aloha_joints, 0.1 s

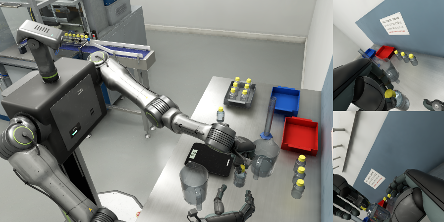R joints 40 11 68 87 -47 23, 822 -55 203, 0 100 0, 100 0 0, 66, tips 18 13 148, 25 97 150, 5 97 149, -15 99 145, -33 101 130. L joints 85 -8 33 -25 -110 82, 825 22 252, 0 0 -100, -42 -91 0, 17, tips 18 -39 148, 25 -73 150, 5 -73 149, -15 -67 145, -33 -69 130. Torso joints 807. Camera 896 -684 1073, -35 70 -62, 92 39 -8
[1.487, -0.146, 0.572, -0.442, -1.915, 1.437, 0.15, 0.018, -0.039, 0.148, 0.025, -0.073, 0.150, 0.005, -0.073, 0.149, -0.015, -0.067, 0.145, -0.033, -0.069, 0.130, 0.702, 0.187, 1.187, 1.516, -0.827, 0.396, 0.58, 0.018, 0.013, 0.148, 0.025, 0.097, 0.150, 0.005, 0.097, 0.149, -0.015, 0.099, 0.145, -0.033, 0.101, 0.130, 0.807]

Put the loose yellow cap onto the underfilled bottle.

[1.624, -0.141, 0.290, -0.365, -1.824, 1.577, 0.01, 0.020, -0.062, 0.140, 0.024, -0.058, 0.144, 0.006, -0.065, 0.146, -0.015, -0.067, 0.145, -0.033, -0.069, 0.130, 0.701, 0.176, 1.183, 1.506, -0.824, 0.392, 0.58, 0.018, 0.014, 0.148, 0.025, 0.097, 0.149, 0.005, 0.098, 0.149, -0.015, 0.099, 0.145, -0.033, 0.101, 0.130, 0.807]
